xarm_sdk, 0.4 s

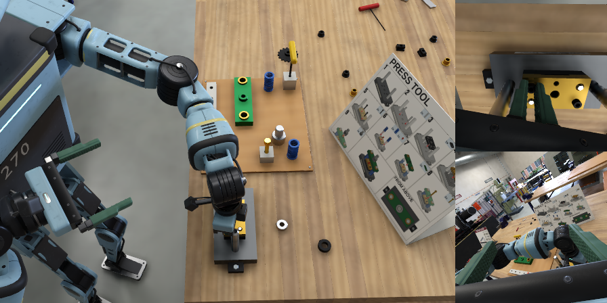R 410 -86 455, 56 83 -9, 77 -55 -33, 110. L 563 65 65, 1 0 -100, -18 98 0, 11. Base. Camera 771 -382 1102, -24 52 -82, 93 38 -3
right.set_servo_cartesian([409.7, -85.9, 454.6, -106.1, -70.2, -18.7])
right.set_gripper_position(850)
left.set_servo_cartesian([563.1, 64.6, 64.8, -180.0, 0.8, -169.5])
left.set_gripper_position(88)
base.move(0.0, 0.0, 0.0)

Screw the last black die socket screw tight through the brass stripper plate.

right.set_servo_cartesian([409.9, -86.4, 454.4, -106.0, -70.2, -18.8])
left.set_servo_cartesian([563.2, 63.6, 64.8, -180.7, 0.2, -220.2])
left.set_gripper_position(0)
base.move(0.0, 0.2, 0.0)
